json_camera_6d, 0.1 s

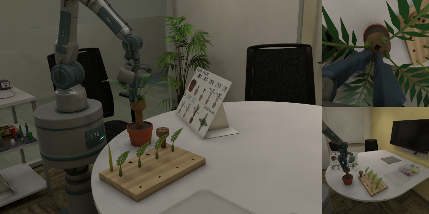R -127 -41 1524, -2 96 29, -5 29 -96, 11. Base. Camera 652, -5 -95 -31
{"arm": {"position": [-0.127, -0.041, 1.524], "rotation": [0.998, 0.034, -0.046, -0.054, 0.286, -0.957], "gripper": 0.011}, "base": [0.000, 0.000, 0.000]}

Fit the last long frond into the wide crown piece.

{"arm": {"position": [-0.128, -0.040, 1.524], "rotation": [0.998, 0.034, -0.046, -0.054, 0.286, -0.957], "gripper": 0.021}, "base": [0.000, 0.000, 0.000]}
